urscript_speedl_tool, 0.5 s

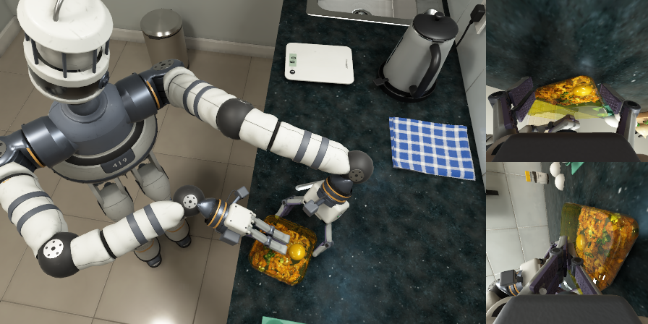R 89 793 259, 88 39 -28, -37 92 11, 0. L 139 836 298, -43 84 -32, 61 1 -79, 110. Camera 1766, 0 86 51, 100 0 0

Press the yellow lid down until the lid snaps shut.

speedl(in_tool([0.019, -0.059, -0.034, 0.00, -0.11, -0.05]), a=5) # right
rq_move(255) # right
speedl(in_tool([0.000, 0.001, 0.000, -0.01, 0.00, 0.01]), a=5) # left
rq_move(14) # left
